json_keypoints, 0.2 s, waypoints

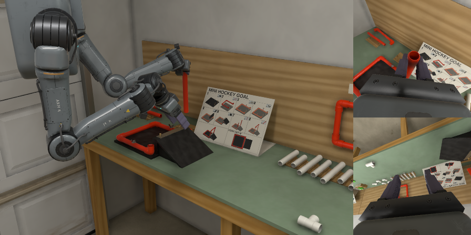R 429 -87 357, 52 22 -83, -39 92 0, 64. L 584 467 407, 40 75 -53, 88 -47 0, 25. Base. Camera 158 -1363 873, 19 92 -36, 98 -21 -4
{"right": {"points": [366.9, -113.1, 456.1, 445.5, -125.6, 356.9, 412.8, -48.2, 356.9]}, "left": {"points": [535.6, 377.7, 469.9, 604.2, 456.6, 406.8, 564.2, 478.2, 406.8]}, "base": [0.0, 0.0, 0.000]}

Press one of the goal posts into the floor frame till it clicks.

{"right": {"points": [366.9, -112.7, 456.0, 445.4, -125.2, 356.9, 412.7, -47.8, 356.8]}, "left": {"points": [529.7, 397.7, 462.9, 592.4, 477.5, 397.9, 574.5, 488.8, 398.0]}, "base": [-0.1, 0.1, 0.000]}
